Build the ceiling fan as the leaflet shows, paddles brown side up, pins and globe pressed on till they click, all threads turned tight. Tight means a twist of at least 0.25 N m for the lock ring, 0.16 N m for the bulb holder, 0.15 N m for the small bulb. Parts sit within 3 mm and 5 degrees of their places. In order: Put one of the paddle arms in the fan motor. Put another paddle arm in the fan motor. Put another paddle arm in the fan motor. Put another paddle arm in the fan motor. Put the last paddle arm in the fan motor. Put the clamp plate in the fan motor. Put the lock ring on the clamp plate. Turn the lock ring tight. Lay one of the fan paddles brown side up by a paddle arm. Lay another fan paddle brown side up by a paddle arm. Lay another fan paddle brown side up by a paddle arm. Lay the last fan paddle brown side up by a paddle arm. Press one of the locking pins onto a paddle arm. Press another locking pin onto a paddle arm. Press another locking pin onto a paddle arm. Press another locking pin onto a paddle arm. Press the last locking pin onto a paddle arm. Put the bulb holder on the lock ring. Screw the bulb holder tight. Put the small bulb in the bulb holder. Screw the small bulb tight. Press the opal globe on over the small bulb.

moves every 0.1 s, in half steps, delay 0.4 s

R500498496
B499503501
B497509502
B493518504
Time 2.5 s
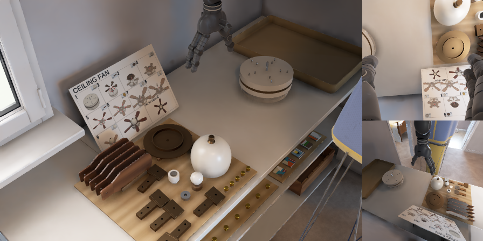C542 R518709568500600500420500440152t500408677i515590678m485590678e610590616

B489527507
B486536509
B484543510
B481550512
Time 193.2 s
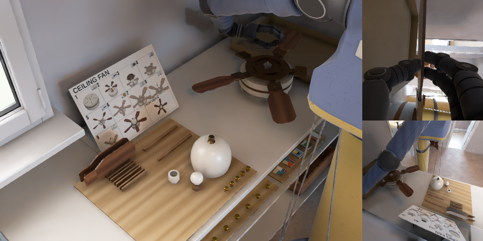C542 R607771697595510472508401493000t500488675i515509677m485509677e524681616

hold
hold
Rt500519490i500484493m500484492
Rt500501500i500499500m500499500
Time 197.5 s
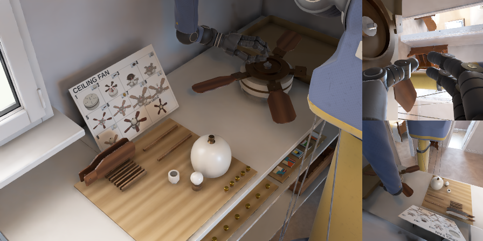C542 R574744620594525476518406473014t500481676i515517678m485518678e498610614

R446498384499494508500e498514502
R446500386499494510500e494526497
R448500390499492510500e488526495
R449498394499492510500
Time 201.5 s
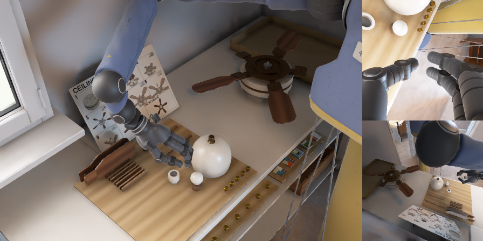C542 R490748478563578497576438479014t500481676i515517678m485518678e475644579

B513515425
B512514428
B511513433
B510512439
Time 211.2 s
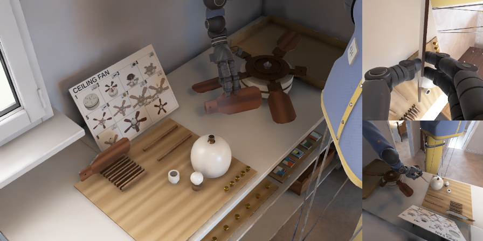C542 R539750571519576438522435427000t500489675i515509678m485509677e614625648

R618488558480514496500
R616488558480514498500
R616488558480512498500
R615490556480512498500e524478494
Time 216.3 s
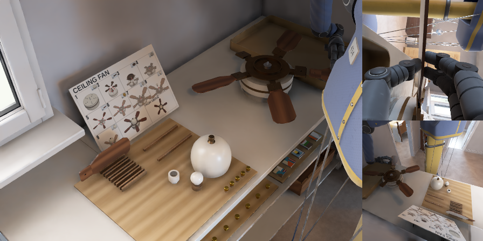C542 R658771634477513404497401487000t500489675i515509678m485509677e625660642

R470496505
R470498505
R472498502
R476496502
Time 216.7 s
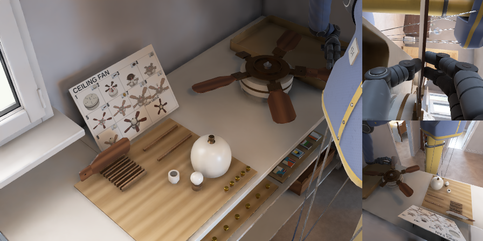C542 R654771635477511403497401490000t500489675i515509678m485509677e625659643

R482496502
R486498501
hold
hold
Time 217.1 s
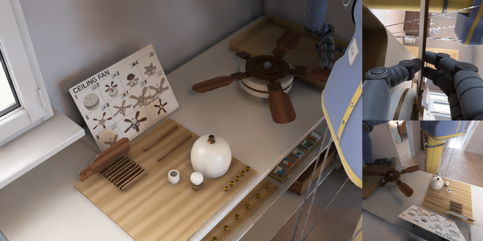C542 R648771636477511403497401489000t500489675i515509678m485509677e623657643

hold
Rt500520490i500483492m500484493
Rt500499500i500499500m500499500
Rt500499500i500501500m500501500
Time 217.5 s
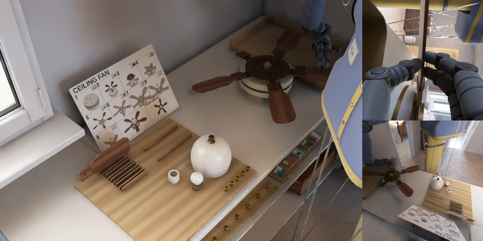C542 R645771637477511403497401489000t500489675i515509678m485509677e622656643

Rt500498500i500503500m500503500
Rt500498499i500504499m500503499
Rt500496500i500506500m500505500
Rt500495500m500505500
Rt500495501
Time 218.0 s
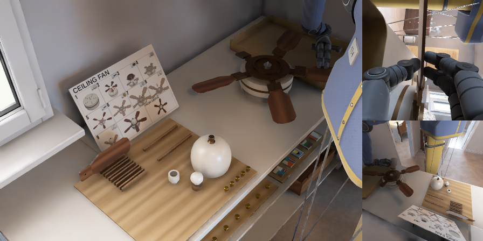C542 R645771637477511403497401489002t500486676i515511678m485511678e622657643

R502496504t500498500i500502500
R503494514e512516495
R506494522t500501500e522512494
R508494523e528508494
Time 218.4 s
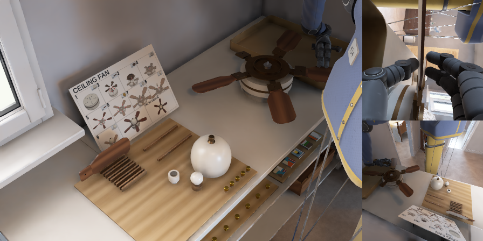C542 R645771637477511403497401489012t500482676i515516678m485516678e622657643

R482480528504498498500e510490503
R448462531508496497500
R413448514510492497500
R390444488512490495500
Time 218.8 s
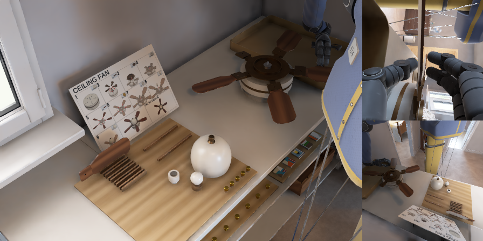C542 R645771641477511403497401490014t500481676i515517678m485517678e624656643

R385446472514488495500
R391450465514488495500
R394454459516488495500
R393458449518486494500
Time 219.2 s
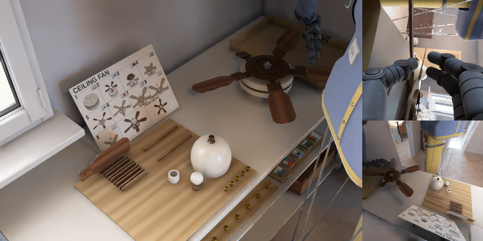C542 R632763645482516403496401484014t500481676i515517678m485517678e622645646

R396464439518484496500
R397468429520482496500
R405476422522482496500
R410482416524482496500
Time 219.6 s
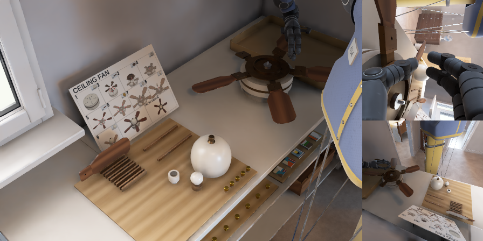C542 R608753638492528404493404473014t500481676i515518678m485517678e617621648

R416484411524482498500
R420484411522482498500
R424486410522482498500
R424486410522482500500
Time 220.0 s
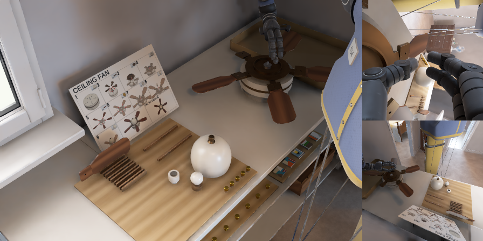C542 R587749623506542409495409458014t500481676i515518678m485517678e614604647

R420488409522482502500
R416490407522482502500
R420492415520482502500
R427492424516484503500
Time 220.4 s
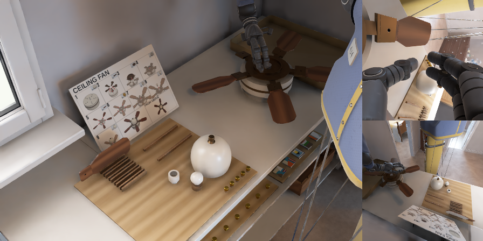C542 R569746604519556420500418443014t500481676i515518678m485517678e613597646

R434494432514486503500
R438496437514488503500
R438498439514488503500e473658488
R447498448512490501500e460628483
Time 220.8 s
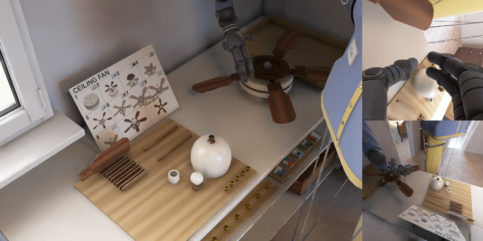C542 R551745585529569433510429431014t500481676i515518678m485517678e611608647

R465498465508492501500e461570487
R478500478506494501500e467526493
R482498481504496502500e472506496
R484498481504498502500e472502496
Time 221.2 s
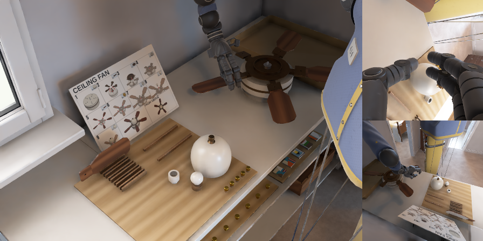C542 R537745573533576444518437425014t500481676i515518678m485517678e608637647

R484498483504498502500e472502496
R482498483504496502500e472498496
R482498483504496502500e467502495
R482498483504496502500e469502495
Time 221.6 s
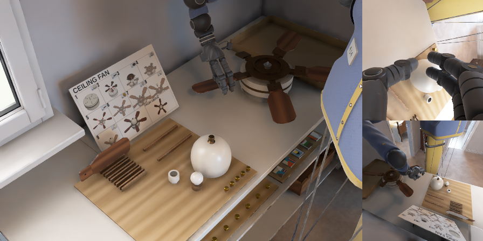C542 R532746568534578448521440423014t500481676i515518678m485517678e601646645

R482498481e469502495
R480498482504496502500e469500495
R476498480506496501500e463498493
R470498477506494501500e453498490
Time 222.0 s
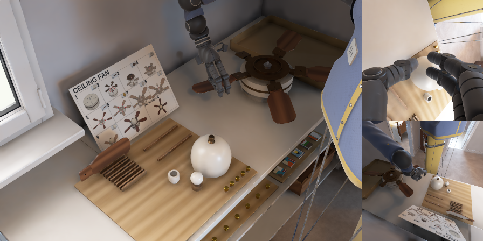C542 R528746565535580452524443422014t500481676i515518678m485517678e594646644

R468498475506494501500e451498488
R468498475508494503500e453496488
R468500475508494503500e451498486
R461500471508494503500e442496483
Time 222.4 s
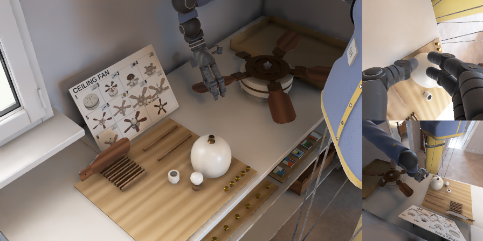C542 R522746561536582456527446421014t500481676i515518678m485517678e587646643

R449500466508492503500e428494476
R441500463510490505500e415492469
R434502460512490505500e410490464
R422504453513488507500e395486453
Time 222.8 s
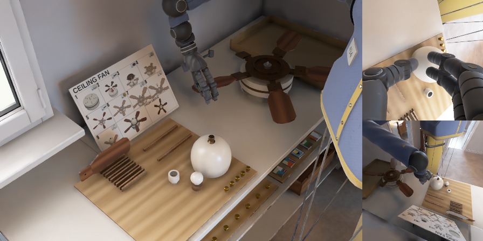C542 R514747556536585462531450419014t500481676i515518678m485517678e576645640

R407506448515486509500e382482440
R395506445517486509500e375482427
R389506446517486509500e372478415
R391508447515486511500e382464414
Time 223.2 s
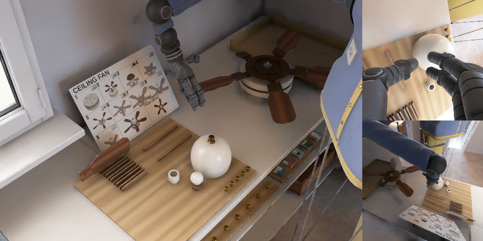C542 R500748549536589471539457418014t500481676i515518678m485517678e558643633

R399508453515486511500e394444413
R404508456513488511500e397428407
R400508457513488511500e405446400
R394510455513488511500e415484397
